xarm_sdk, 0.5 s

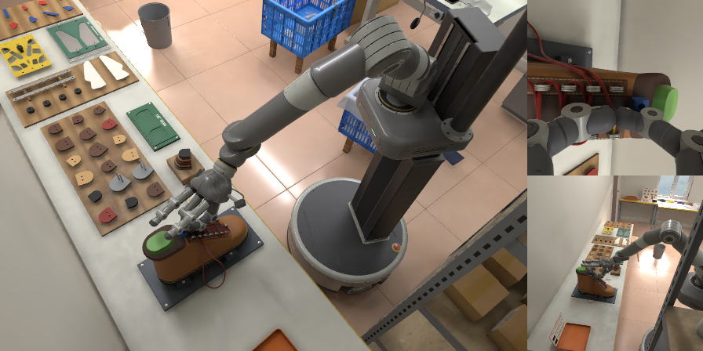R 754 292 203, 60 53 -59, 54 27 79, 0, tips 0 -11 158, 30 110 169, 0 8 161, -30 105 171. Base. Camera 701 771 1128, -16 -55 -82, -98 21 5
arm.set_servo_cartesian([753.8, 292.4, 203.2, 126.8, -7.3, 126.0])
arm.set_gripper_position(0)
arm.move_thumb(0.0, -11.1, 157.9)
arm.move_index(30.3, 110.5, 168.6)
arm.move_middle(0.0, 7.9, 161.0)
arm.move_ring(-30.3, 105.3, 171.2)
base.move(0.0, 0.0, 0.0)

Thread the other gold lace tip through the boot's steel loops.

arm.set_servo_cartesian([761.8, 283.1, 205.4, 121.7, -19.8, 120.1])
arm.set_gripper_position(1)
arm.move_thumb(0.0, -8.0, 156.1)
arm.move_index(30.3, 113.2, 166.4)
arm.move_middle(0.0, 2.3, 157.5)
arm.move_ring(-30.3, 104.9, 171.1)
